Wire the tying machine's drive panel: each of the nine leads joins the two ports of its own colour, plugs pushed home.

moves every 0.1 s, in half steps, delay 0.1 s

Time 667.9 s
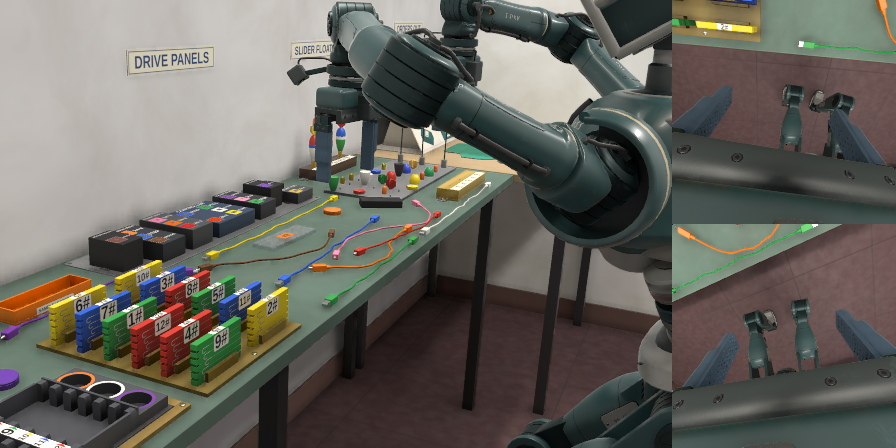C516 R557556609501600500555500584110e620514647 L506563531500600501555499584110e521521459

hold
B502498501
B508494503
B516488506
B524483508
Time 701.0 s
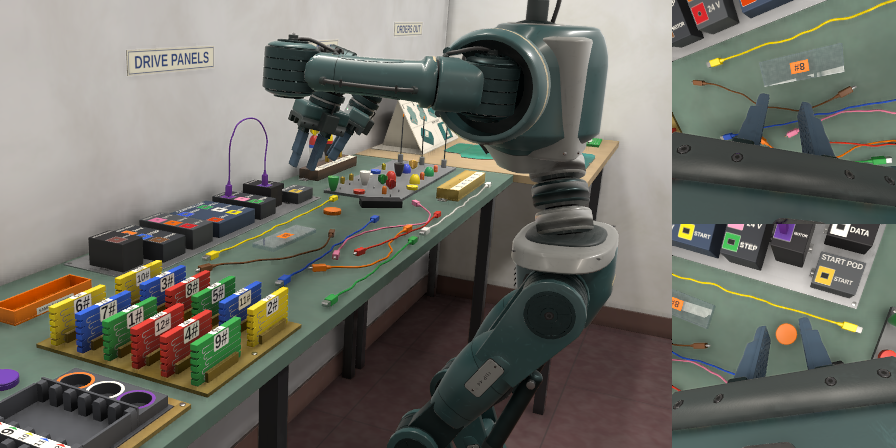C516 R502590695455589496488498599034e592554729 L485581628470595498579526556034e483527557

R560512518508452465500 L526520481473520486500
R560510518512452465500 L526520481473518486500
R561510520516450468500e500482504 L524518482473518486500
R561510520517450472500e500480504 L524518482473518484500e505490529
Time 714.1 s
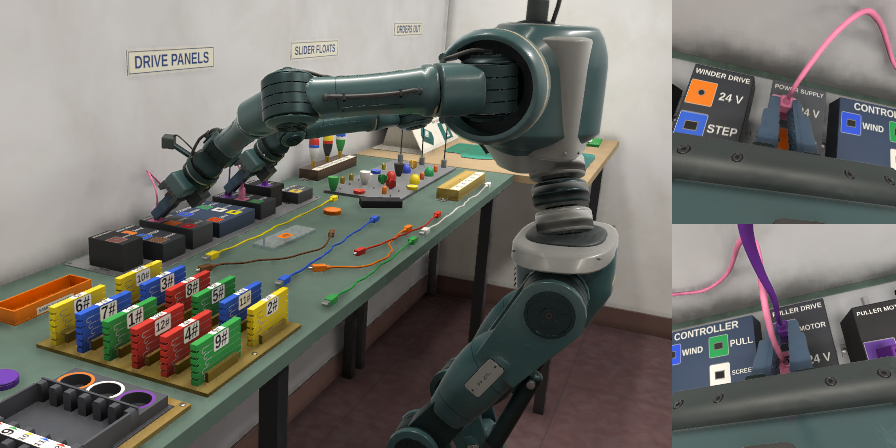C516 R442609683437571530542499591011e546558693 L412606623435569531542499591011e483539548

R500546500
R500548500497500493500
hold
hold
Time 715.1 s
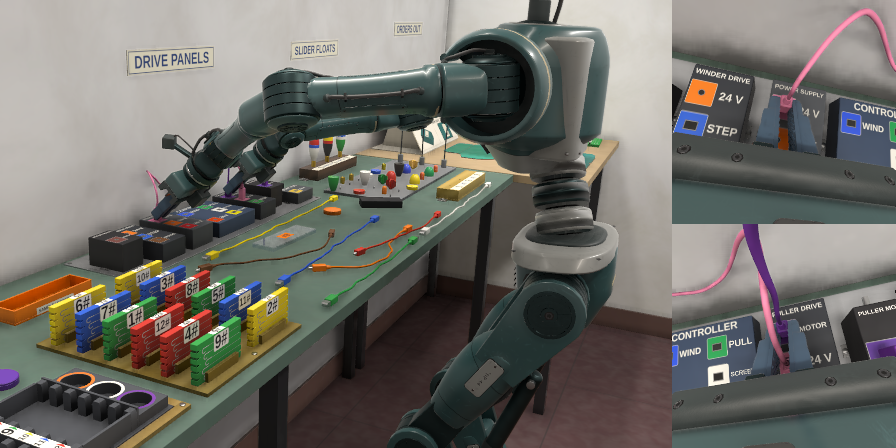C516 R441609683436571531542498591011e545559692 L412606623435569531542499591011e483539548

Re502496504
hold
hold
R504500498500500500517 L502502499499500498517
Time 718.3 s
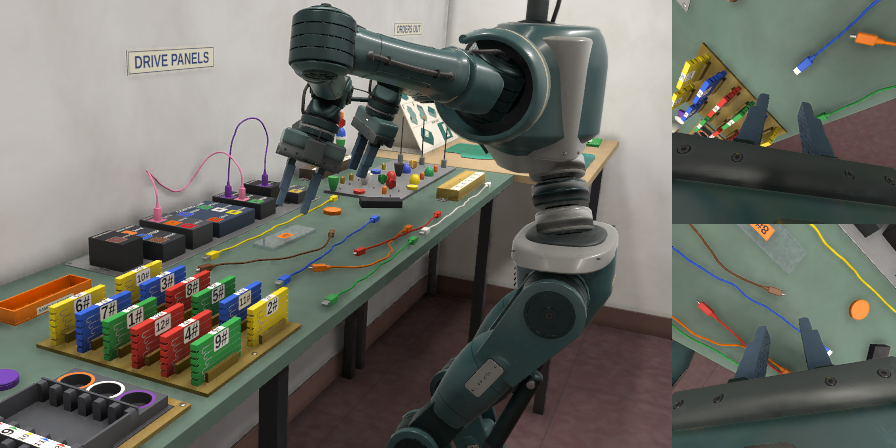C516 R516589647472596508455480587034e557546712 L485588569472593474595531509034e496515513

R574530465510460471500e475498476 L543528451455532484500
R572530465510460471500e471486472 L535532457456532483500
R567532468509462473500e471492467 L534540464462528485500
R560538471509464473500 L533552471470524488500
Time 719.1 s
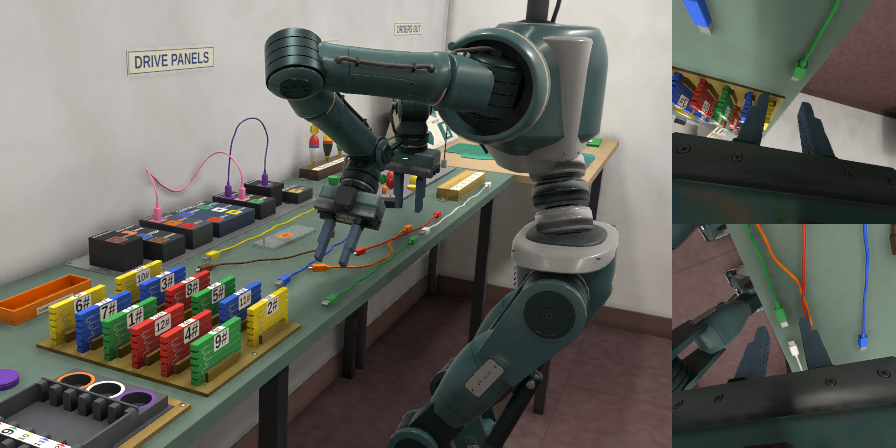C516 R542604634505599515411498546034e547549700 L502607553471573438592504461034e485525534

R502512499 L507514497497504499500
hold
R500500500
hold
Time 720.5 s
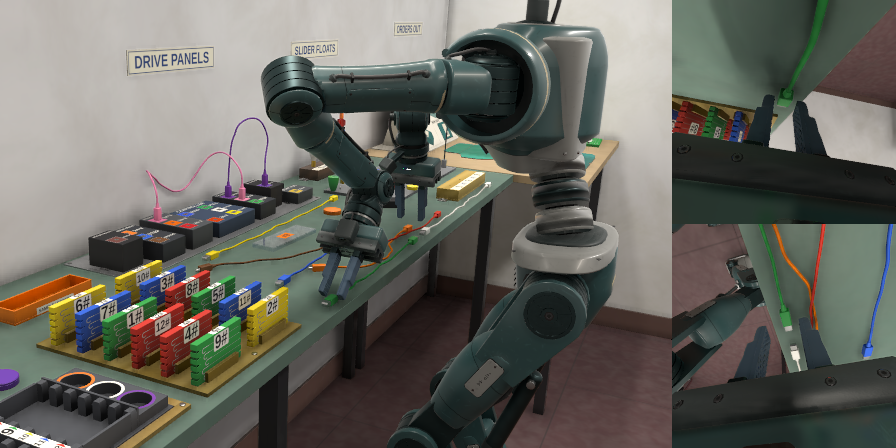C516 R543608634508598517409500542034e547551699 L502619548470571437591500458023e485534534

L500506500
hold
hold
L500502500499500498477
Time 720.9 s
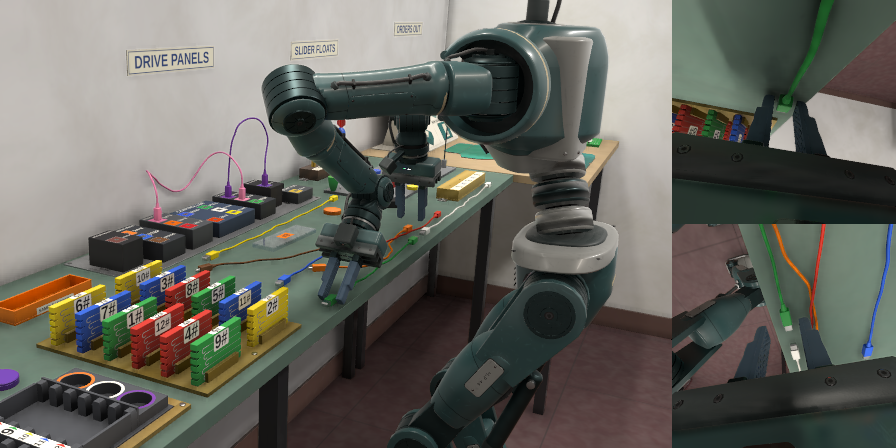C516 R543608634508598517409500542034e547551699 L502620547470571437591501457023e486537532

hold
hold
hold
hold
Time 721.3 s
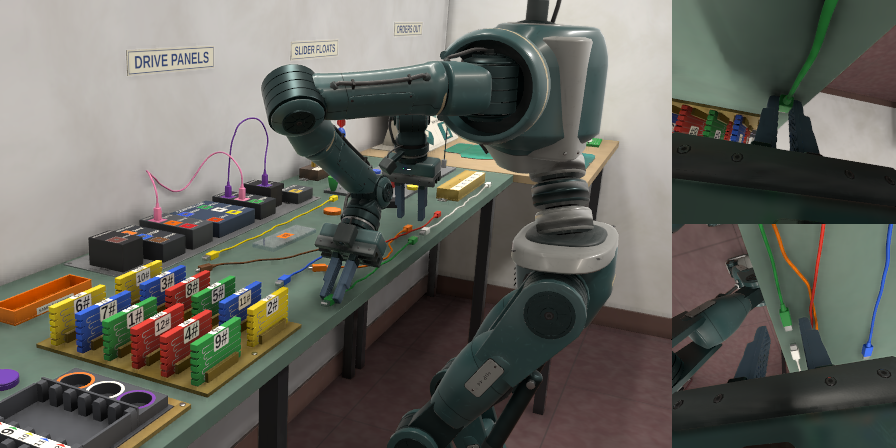C516 R543608634508598517409500542034e547551699 L502620548470571436590500457013e486537533

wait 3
R500502500505500497500e490490489 L501500497502500499500
R500504500513500494500e479482475 L501496497505500497500
R502508499523500489500e464466453 L500492500516500492500e515486444
R502512499532500484500e454454431 L499490503529500486500e536486403
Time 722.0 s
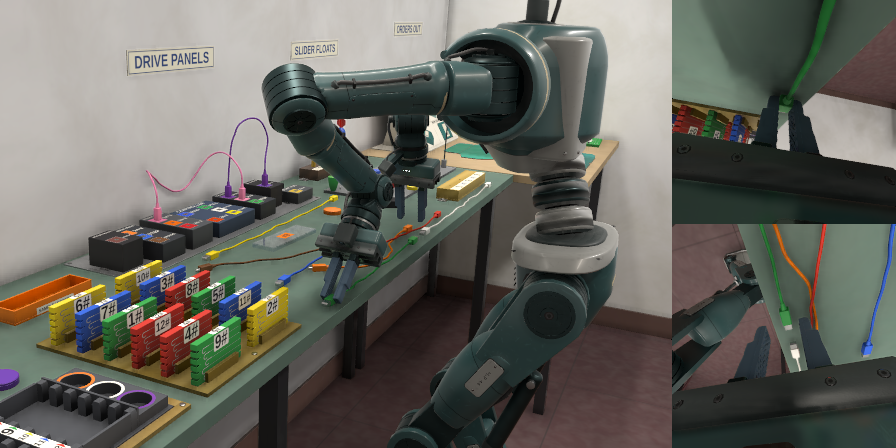C516 R543608634510597521409500542034e544549697 L502620547470572438590500457013e486536531

R502514499540500481500e451452412 L498490505540498481500e565492371
R503514501543500479500e458460403 L499492507545498478500e590502355
R501512502541500480500e470476406 L500494504547500478500e603504368
R501512502536500483500e482502422 L499492503543500479500
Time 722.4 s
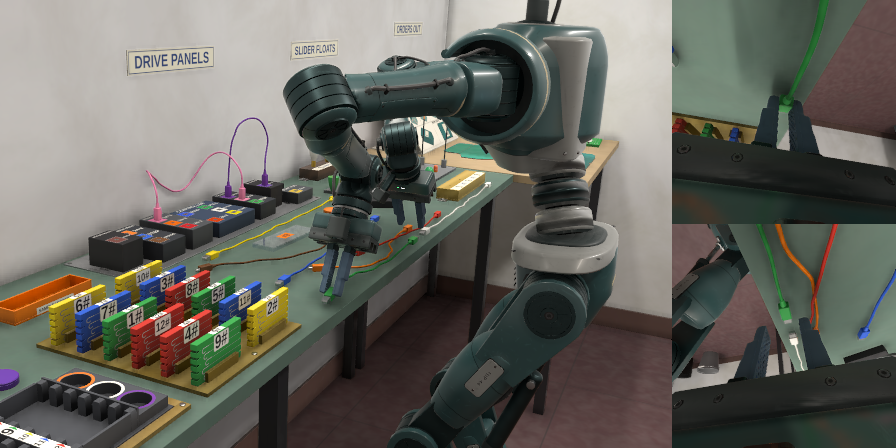C516 R544611634523585547409501542034e535539679 L502618549482590460591500458013e499534506

R500508500525498488500e492512446 L499494503532500484500
R500506500516498492500 L498496505520500490500
L499498503509500496500
hold
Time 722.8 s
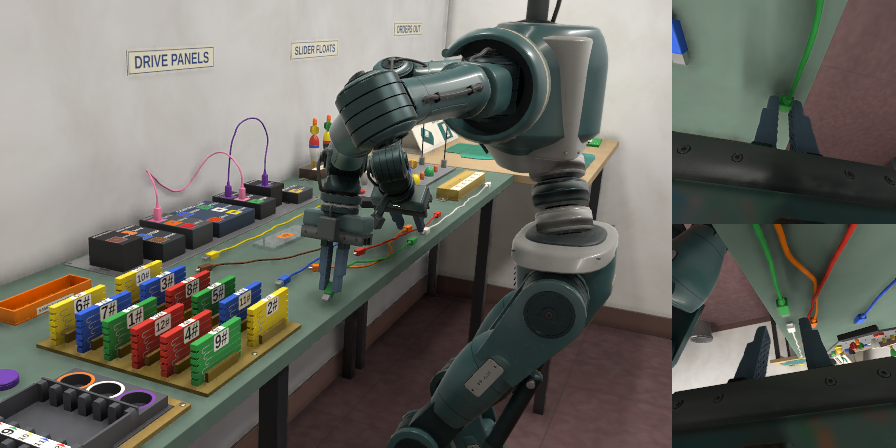C516 R544613634530571564409501542034e532540666 L501616550492598484591500458013e515533490

hold
hold
hold
R501506506500502500489
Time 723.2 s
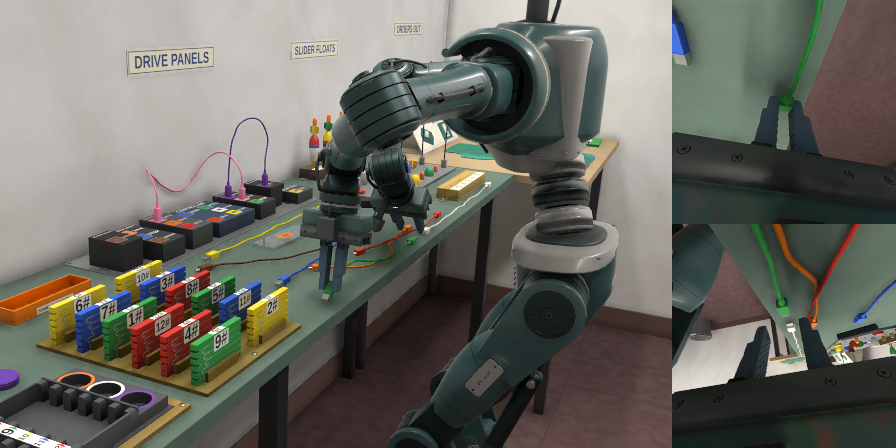C516 R544613634530571564409501541034e532541666 L501616550493599485591500458013e515533490

R503514512
R505522515500502500500
R504526518
R504526513500502500500
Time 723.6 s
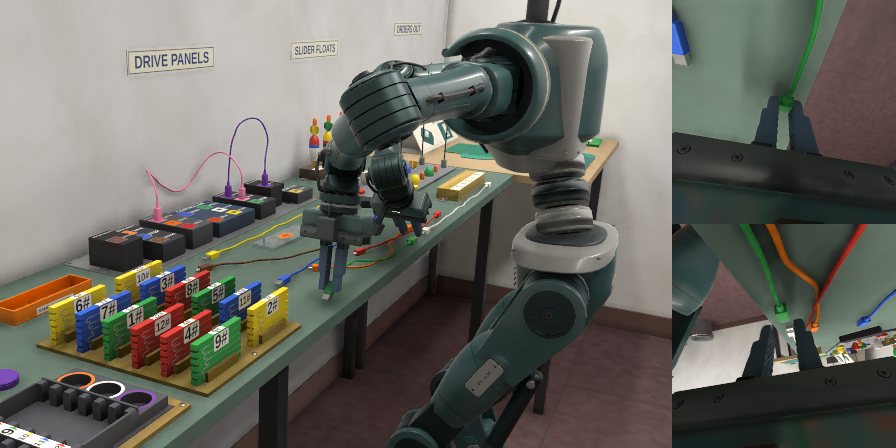C516 R544617637531570564410501543023e533542667 L501616550493599485591500458013e515533490

R503524507
R503518505
R502510504
hold
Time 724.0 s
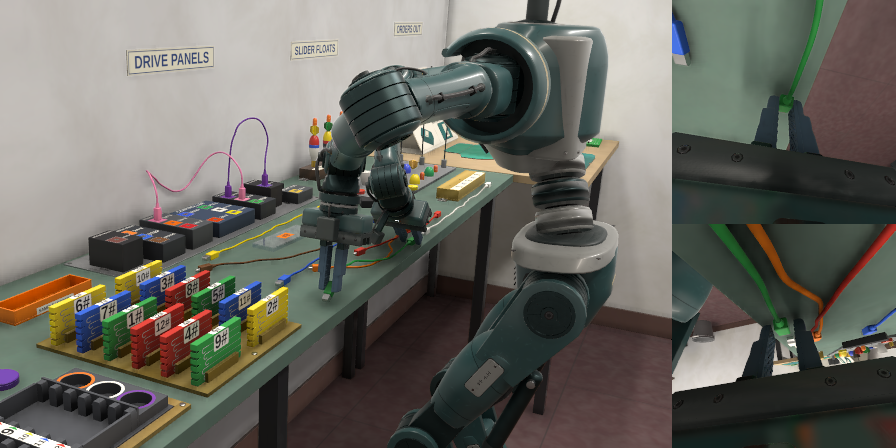C516 R545621639532570564410501543023e533545668 L501616550493599485591500458013e515533490

R500502500
R500502500500500500477
hold
hold
hold
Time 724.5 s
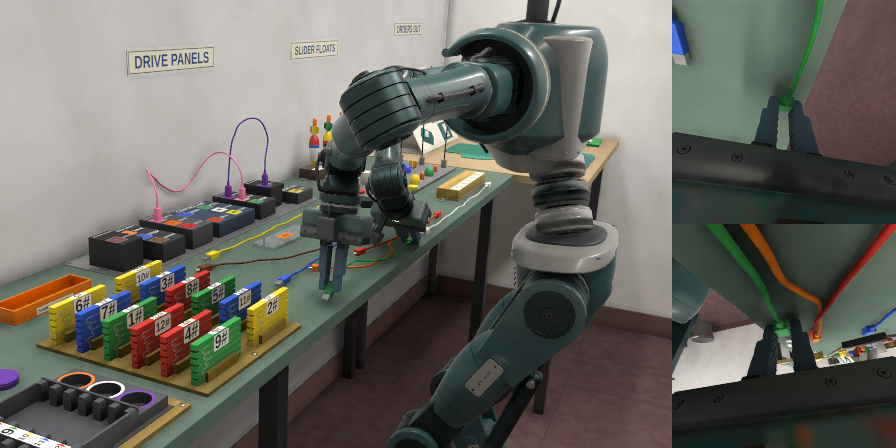C516 R545621639531570564410501543014e533545668 L501616550493599485591500458013e515533490

hold
hold
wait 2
R501496497498502501500 L495492504503498501500
R500486496497504504500 L490482511505494502500
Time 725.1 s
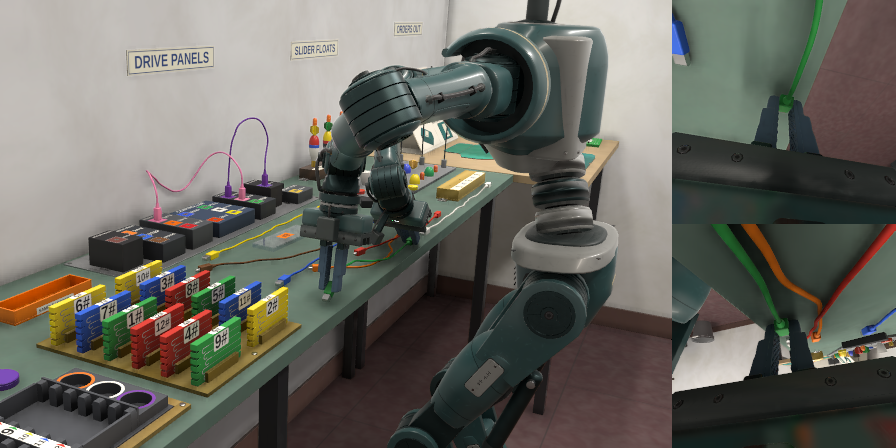C516 R545621639531570564410501543013e533545668 L501616550493599485591500458013e515533490

R498466492497506508500 L483464526508488503500
R496452491497508512500 L476450538512482506500
R487442495494512516500 L472438553516476506500
R478436500492516521500e501442530 L472434567520470506500
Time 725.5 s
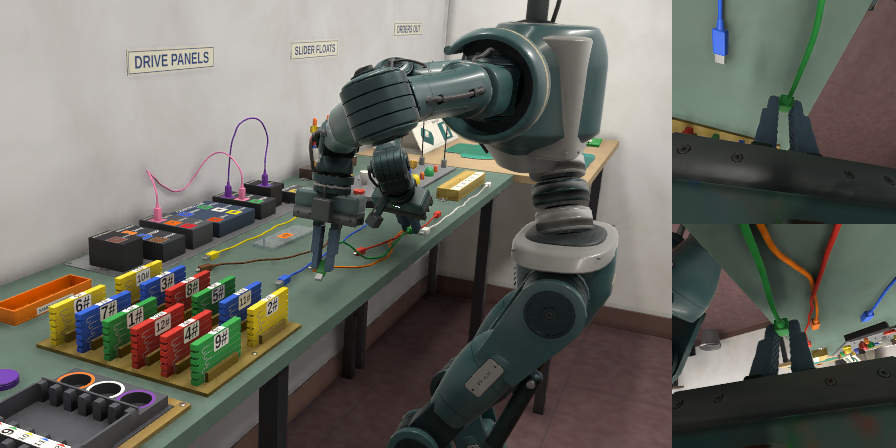C516 R544613637529574560412495548013e533541670 L497607556491599492595506468013e515532490

R467432509491520527500e505410529 L471434578522468509500
R457432516489524532500e514410542 L469440584525468510500
R448438525488528535500e524428559 L461458590524466508500
R441448535488528535500e530444563 L452478594524466508500
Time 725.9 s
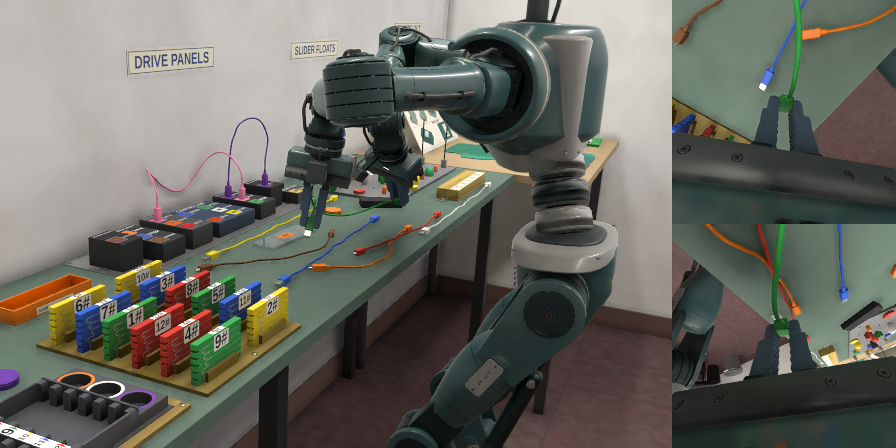C516 R536599639521584550424482563013e534524678 L491594573485599506599515493013e508528495

R436462546487528537500 L445490597524468508500
R433476554488528539500 L440498597524468508500
R429486561486528540500 L438504598524468508500
R426490564485530538500e545502571 L438504596523468511500
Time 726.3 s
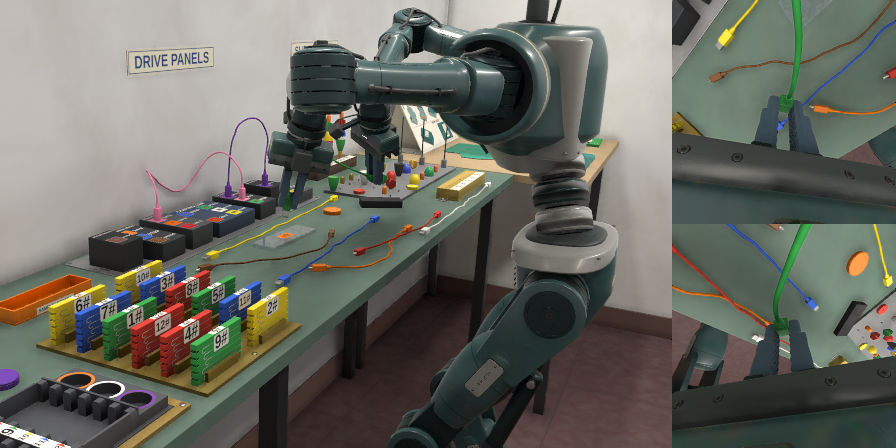C516 R522591650505592538447470579013e542514693 L478591594477596518596519521013e497527509

R427492566488530539500e545510567 L437504595522470509500
R428492568488530539500e546506560 L436504593522470509500
R427492566486528540500e545506552 L435504591522470509500
R427490566486528540500e541508545 L436504593522470509500
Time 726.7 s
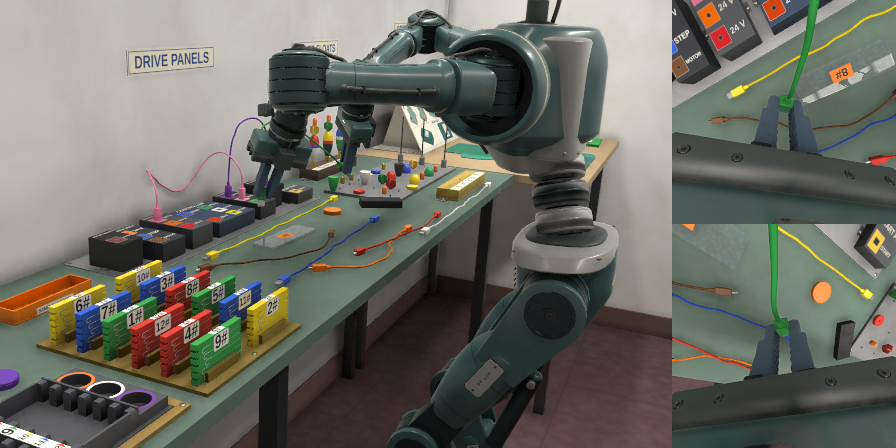C516 R506589664485594529476468592013e552515707 L465592615466590527587519546013e488529525

R427492566486530540500e540512541 L434504594522470509500
R427492566486530540500e533516533 L433504592522470509500
R427490566486530540500 L435504591522470509500
R427490566486530540500 L435504591520470510500e496524588
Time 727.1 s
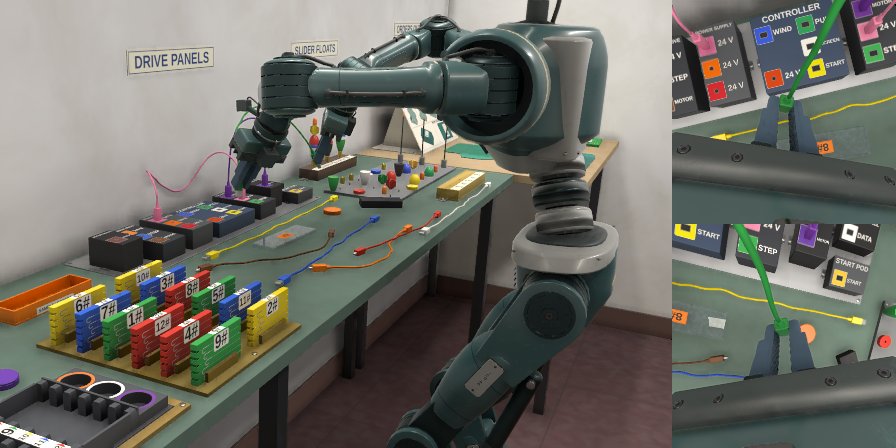C516 R490588679463589525506475597013e560518716 L450592635454583532573514567013e484533542

R431494564488528539500 L437504590520470510500e501518595
R436500560488528539500 L438506588520470510500
R448512545488526535500 L443516576520472510500
R460526532490520529500 L453528558520474508500
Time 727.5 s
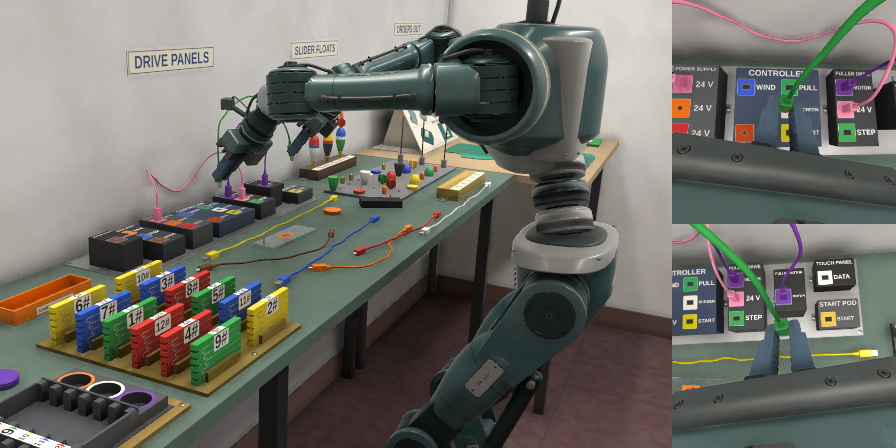C516 R476587693444579527532490594013e565524720 L437593655442575533555506583013e484538563

R476536516494514520500 L467540533516478506500
R489538505497510512500 L482546513510484506500
R496526500498504505500e496514497 L492538502504492505500
R500516500e496504497 L496524497
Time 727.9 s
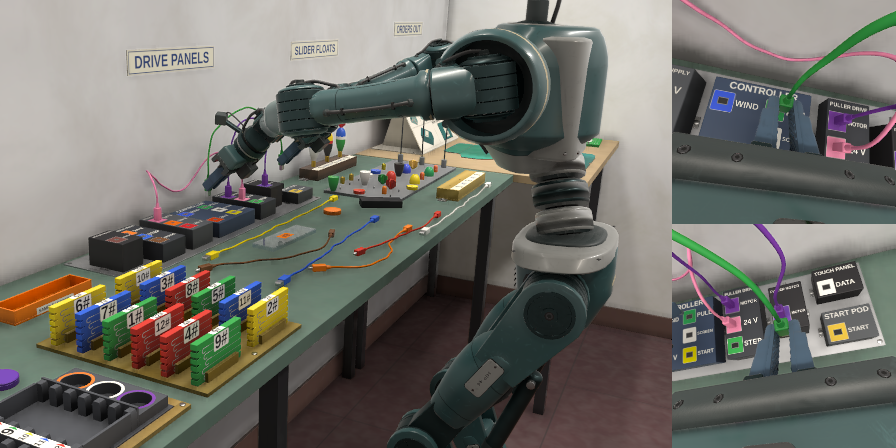C516 R471594696437572530542499591013e564532721 L431601662434569531542499591013e488546575

Re500500500
R500504500500500500500 L500504500500500500500
hold
L500500500
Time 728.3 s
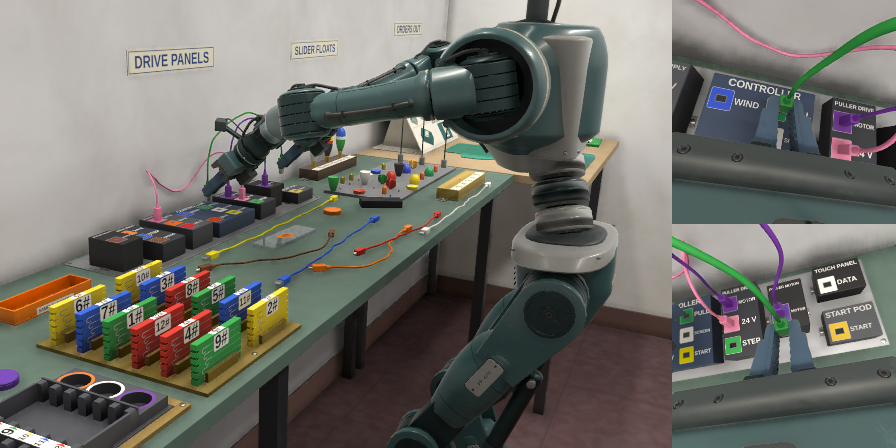C516 R471596696437572530542499591013e564532720 L431603662434568531542499591013e488548575

hold
L498506496
L496510495
L493514495
L496514495
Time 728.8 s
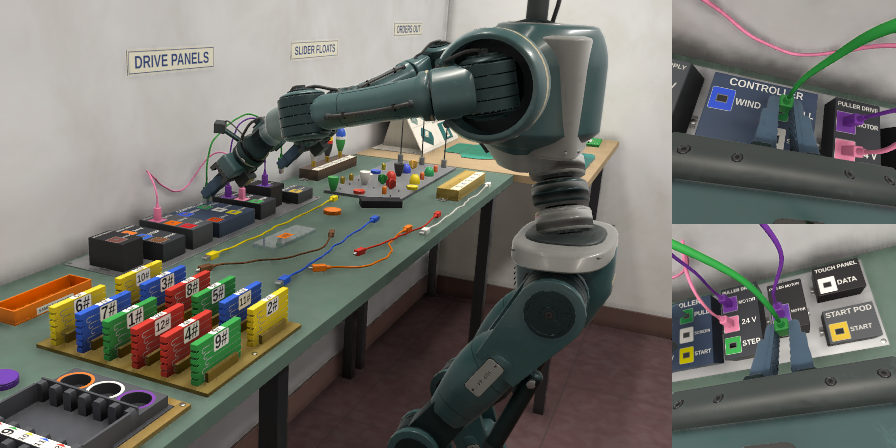C516 R471596696437572530542499591013e564532720 L430605661434569531542499591013e488548575

L499518498499500498500
L500520500
L500528500498500496500
L500536500498500496500
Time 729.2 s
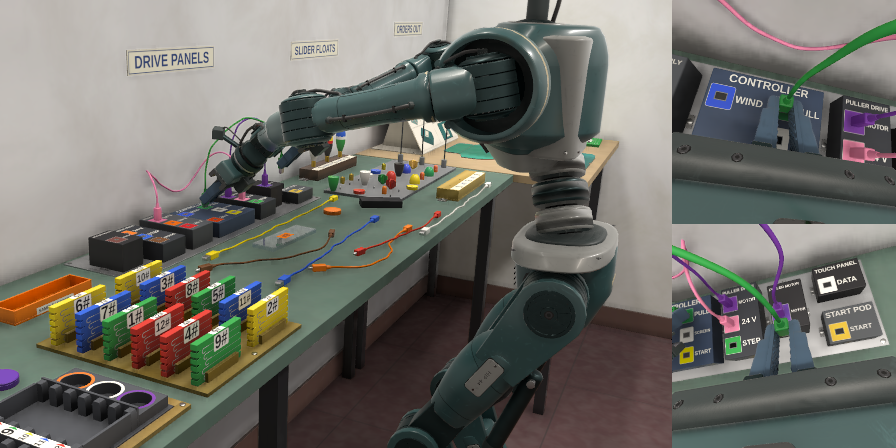C516 R471596696437572530542499591013e564532720 L430608661435569531542499591013e489550576

R500500500 L500540500497500495500
L500544500
L500546500
hold
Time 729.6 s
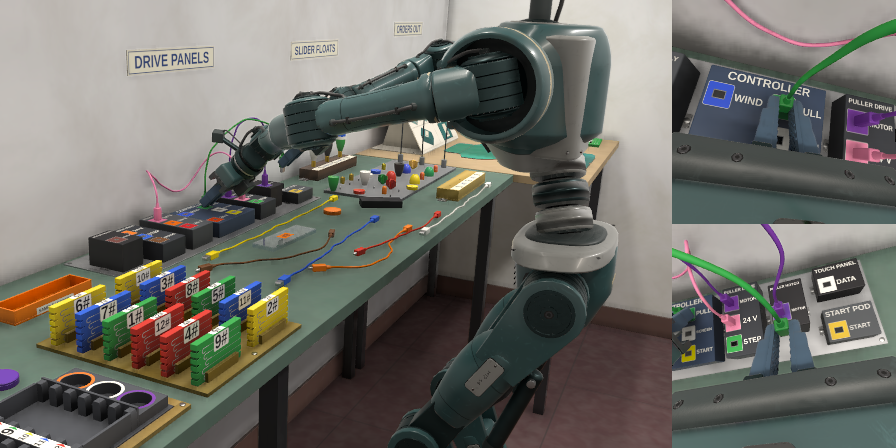C516 R472595695437571530542499591013e564532720 L430609661434569531542499591013e490552577

hold
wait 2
L500542500
L502526499498500496500e499498503
L502508499499500498500e496492495
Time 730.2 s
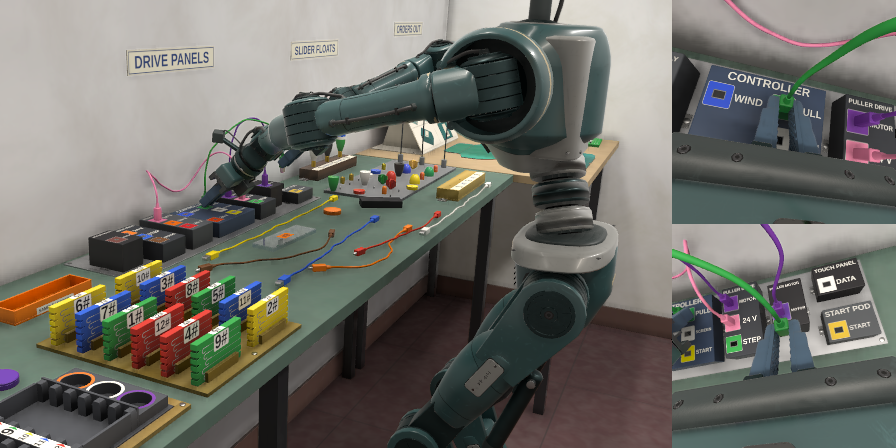C516 R472595696437571530542499591013e564532720 L430609661434568531542499591013e490552577

L502504499499502498500
hold
hold
hold
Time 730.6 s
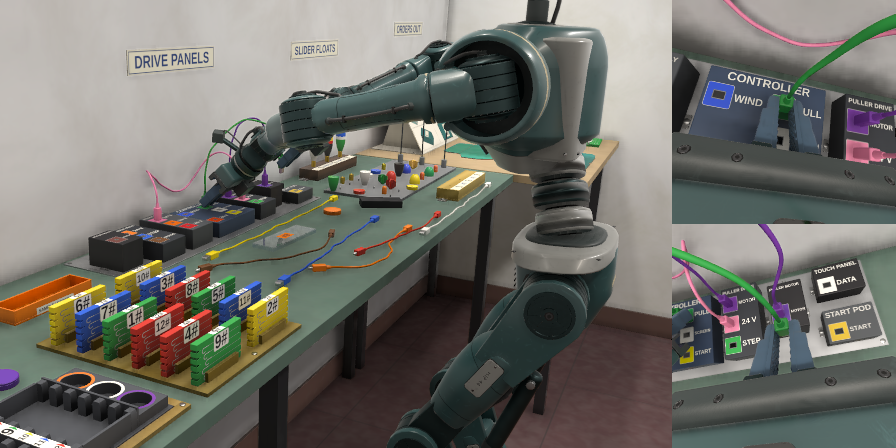C516 R471595696437572530542499591013e564533720 L430609661434568531542499591013e489551576

hold
L502504499499500498515
hold
hold
hold
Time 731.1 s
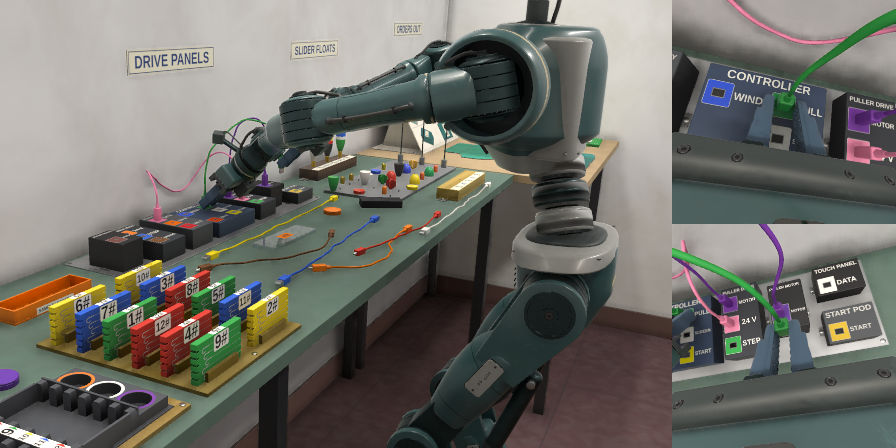C516 R471596696437572530542499591013e564532720 L430610661435569531542499591027e489551576

L499498498
L507490497
L520478490
L536460483
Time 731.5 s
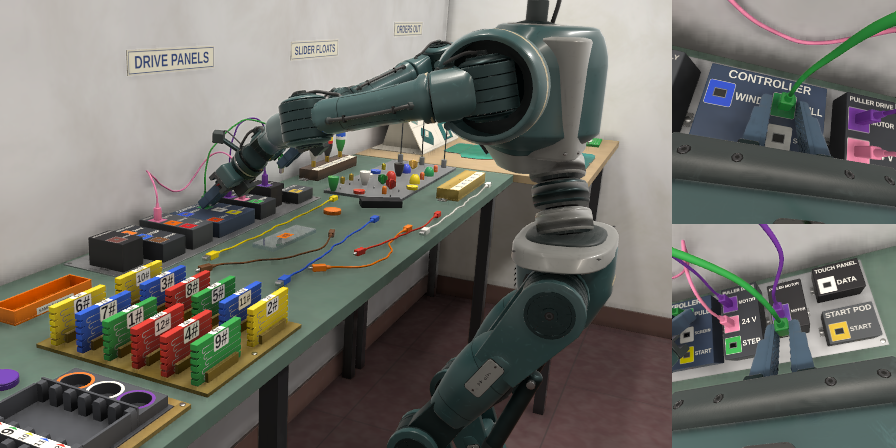C516 R471596696437572530542499591013e564532720 L430609660435569531542499591028e489550575

R499500498 L552444475
R496502491 L561432471e483464455
R489502481 L565428469e486458456
R479504466 L567428468e489462463
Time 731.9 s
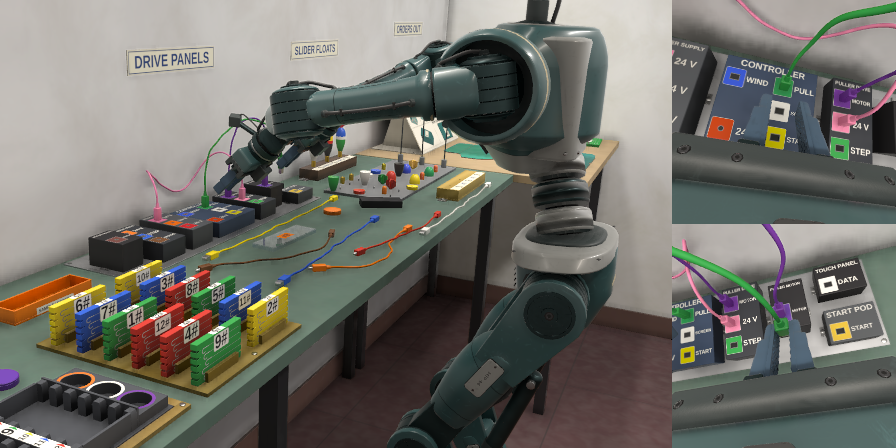C516 R471596695437572530542499591013e564533720 L441598655435569531542499591028e485545566

R472508451 L566428466e492462464
R467508440 L558430459500498500500e493460463
R463508438 L548436448
R468514442 L531448430
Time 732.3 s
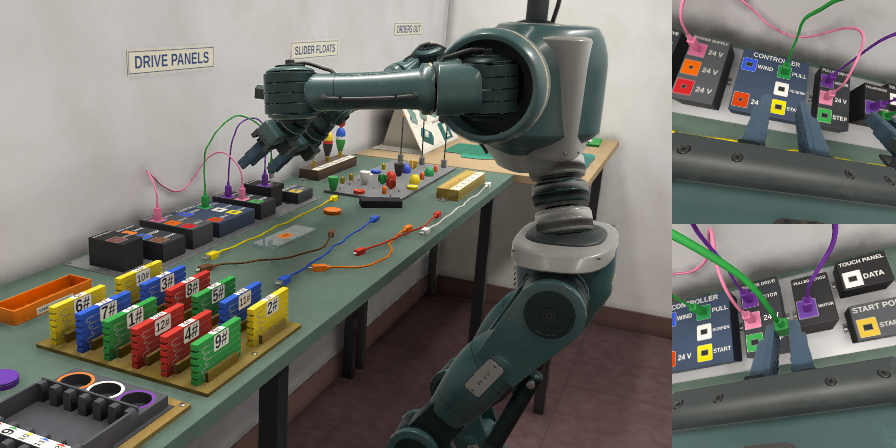C516 R465597685437572530542499591013e556534713 L455582648435569531542499591028e483536557

R473518453e465510459 L512460414
R483522470 L501472409
R491526486 L498480412
R497522495 L497488433
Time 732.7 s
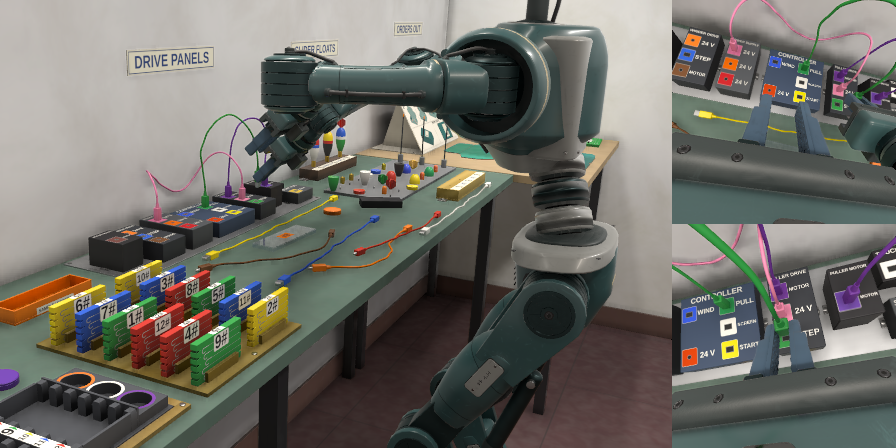C516 R459601675437572530542499591013e548537705 L459573630434569531542499591028e484531540

R499512498 L496492460
R500508500 L498496481
hold
hold
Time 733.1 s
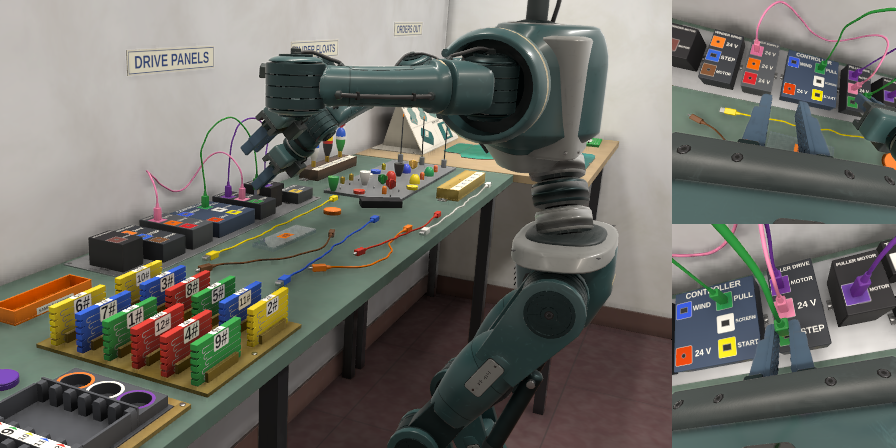C516 R459604675437572530542499591013e547539704 L459571620434569531542499591028e487531529

hold
R500504500
R499510503
R499516503
R498518501
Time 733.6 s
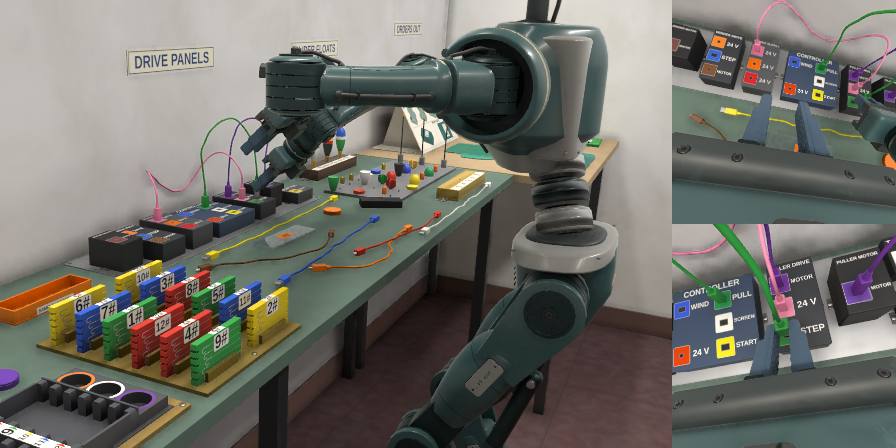C516 R459605675437572530542499591013e547540704 L459571620434569531542499591028e487531529

R500518500
R500520500
R501528502499500498500
R501536502500500496500
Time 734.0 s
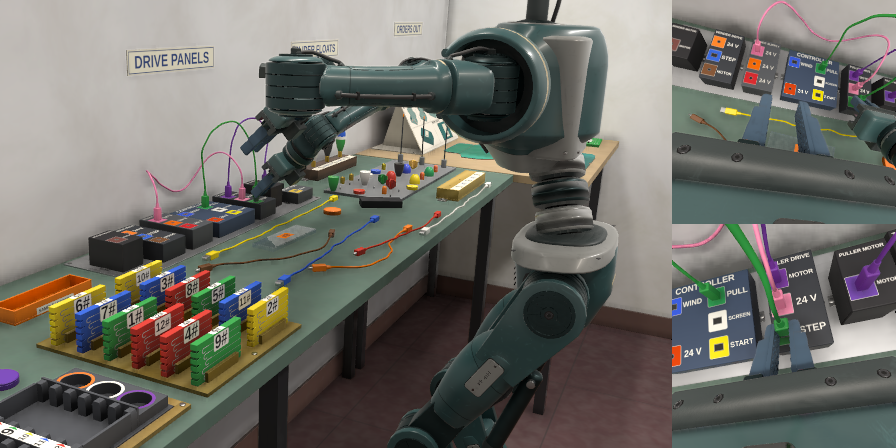C516 R459609675437571530542499591013e547542703 L459571620434569531542499591028e486531529

R501542502499500494500e495514489
R501542502497500493500
R501544502 L496504502
hold
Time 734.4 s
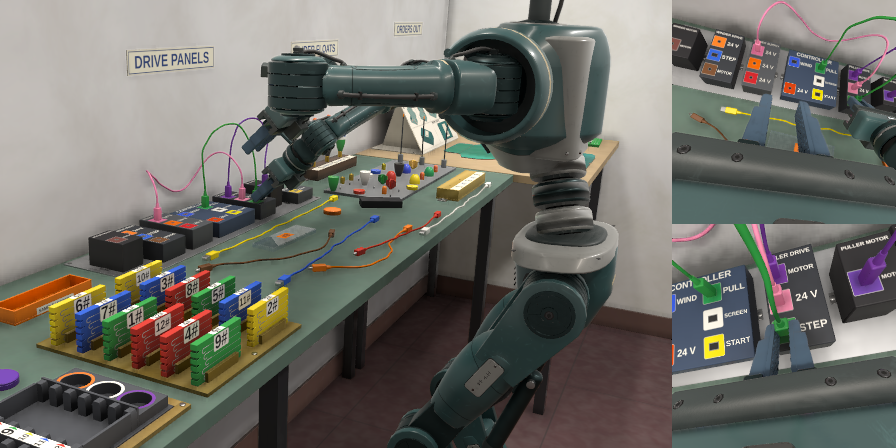C516 R459611675436571530542499591013e547544702 L460571620434569531542499591028e487531529

hold
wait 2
R501540502
R501524502497500495500
R501506502499500498500
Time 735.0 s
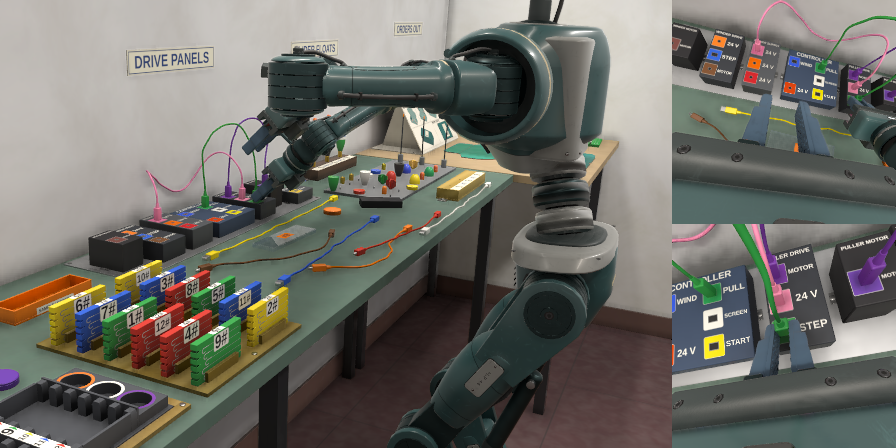C516 R459611675436571530542499591013e547544702 L460571620434569531542499591028e486531529

R501502502
hold
hold
hold
